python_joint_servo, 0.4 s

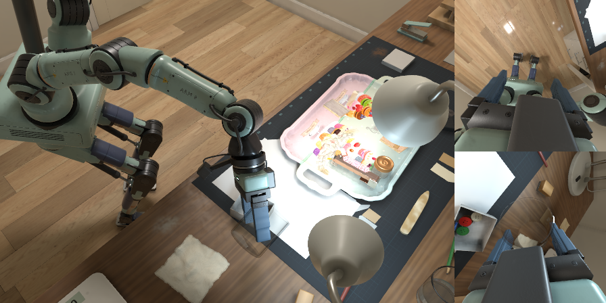R joints 7 43 -35 42 -19 57 -34, 475 -576 110, 12 -59 -80, 19 -78 60, 78. L joints -50 27 1 45 -24 114 40, 297 -18 366, 0 0 -100, 0 -100 0, 94. Torso joints 193. Camera 411 -936 798, 1 63 -78, 100 -2 0
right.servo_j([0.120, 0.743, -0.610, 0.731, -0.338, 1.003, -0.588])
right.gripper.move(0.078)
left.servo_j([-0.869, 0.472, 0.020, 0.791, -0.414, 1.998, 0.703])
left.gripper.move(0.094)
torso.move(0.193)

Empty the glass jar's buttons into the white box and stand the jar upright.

right.servo_j([0.310, 0.664, -0.419, 0.773, -0.097, 0.843, -0.662])
right.gripper.move(0.068)
left.servo_j([-0.869, 0.471, 0.020, 0.792, -0.414, 1.998, 0.704])
